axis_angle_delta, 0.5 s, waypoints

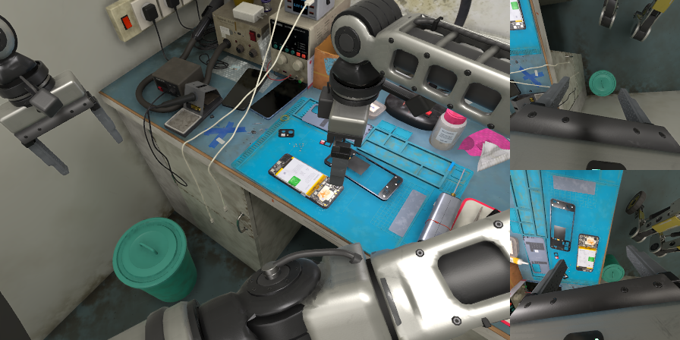R 256 -439 941, 0 0 -100, -71 71 0, 110. L 453 -61 971, -13 -12 -98, -12 99 -10, 90. Camera -7 -188 1353, 58 -20 -79, -44 -89 -9

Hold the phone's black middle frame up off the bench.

right position: -0.8 -4.3 -4.0; rotation: 0.00 -0.01 1.00 33.8
left position: -0.1 -2.2 -3.7; rotation: -0.54 0.65 0.54 33.3
